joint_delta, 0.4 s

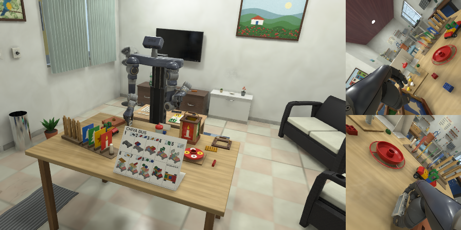R joints 38 1 -71 104 -16 -72 29, 420 -43 25, 0 0 -100, 100 9 0, 40, tips 15 7 125, 16 80 125, 6 44 66, -9 40 59, -21 39 53. L joints 47 7 21 134 57 -101 -56, 346 372 243, 46 15 -88, -87 28 -41, 23, tips 15 -25 124, 24 -65 125, 6 -62 126, -10 -40 66, -22 -39 59. Torso joints 599. Base. Camera 2138 962 906, -88 -31 -37, -35 93 6

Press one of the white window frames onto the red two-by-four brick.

R500500500500500500500485t501520498i502480497m500501496r499501498l500501498 L500500500500500500500487t500493500i500507500m500507499r500500500l500500500 B500500500
